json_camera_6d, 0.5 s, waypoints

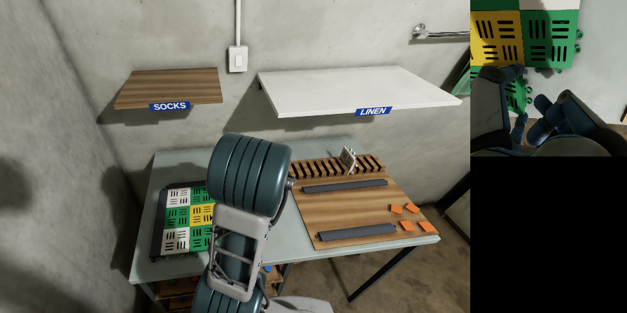R 72 235 744, -7 75 65, 80 43 -41, 34, tips 0 -70 158, -24 0 96, 0 -17 125, -75 0 160. Base. Camera 1540, 0 -74 -67
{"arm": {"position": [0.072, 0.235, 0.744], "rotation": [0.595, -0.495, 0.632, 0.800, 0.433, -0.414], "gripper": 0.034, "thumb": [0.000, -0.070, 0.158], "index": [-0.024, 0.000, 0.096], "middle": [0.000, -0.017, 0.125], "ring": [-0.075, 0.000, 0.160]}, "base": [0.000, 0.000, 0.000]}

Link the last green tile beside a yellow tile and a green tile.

{"arm": {"position": [0.072, 0.245, 0.758], "rotation": [0.543, -0.455, 0.706, 0.820, 0.467, -0.331], "gripper": 0.020, "thumb": [0.000, -0.058, 0.159], "index": [-0.023, 0.000, 0.098], "middle": [0.000, -0.020, 0.121], "ring": [-0.057, 0.000, 0.162]}, "base": [0.000, 0.000, 0.000]}
